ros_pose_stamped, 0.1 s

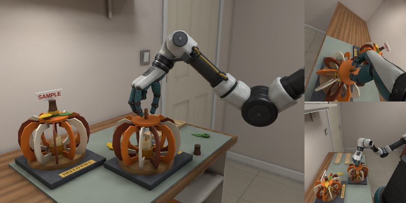R 560 -291 202, 0 -1 -100, 79 61 0, 27, tips 15 25 125, 24 68 126, 6 68 126, -10 41 64, -22 40 57. Base. Camera 414 421 422, 17 -95 -25, -98 -18 1
pose: {position: {x: 0.5596, y: -0.2908, z: 0.2022}, orientation: {x: 0.443, y: 0.897, z: -0.003, w: 0.003}}
gripper: {position: 0.0273}
thumb: {thumb_x: 0.0147, thumb_y: 0.0254, thumb_z: 0.1247}
index: {index_x: 0.0239, index_y: 0.0677, index_z: 0.1257}
middle: {middle_x: 0.0058, middle_y: 0.0677, middle_z: 0.1257}
ring: {ring_x: -0.0100, ring_y: 0.0406, ring_z: 0.0636}
little: {little_x: -0.0217, little_y: 0.0399, little_z: 0.0566}
base: {forward: 0.0000, left: 0.0000, turn_left: 0.000}

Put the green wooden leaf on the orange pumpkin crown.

pose: {position: {x: 0.5597, y: -0.2904, z: 0.2183}, orientation: {x: 0.443, y: 0.897, z: -0.003, w: 0.003}}
gripper: {position: 0.0271}
thumb: {thumb_x: 0.0147, thumb_y: 0.0256, thumb_z: 0.1248}
index: {index_x: 0.0239, index_y: 0.0676, index_z: 0.1257}
middle: {middle_x: 0.0058, middle_y: 0.0676, middle_z: 0.1257}
ring: {ring_x: -0.0097, ring_y: 0.0402, ring_z: 0.0650}
little: {little_x: -0.0222, little_y: 0.0404, little_z: 0.0574}
base: {forward: 0.0001, left: 0.0000, turn_left: 0.000}
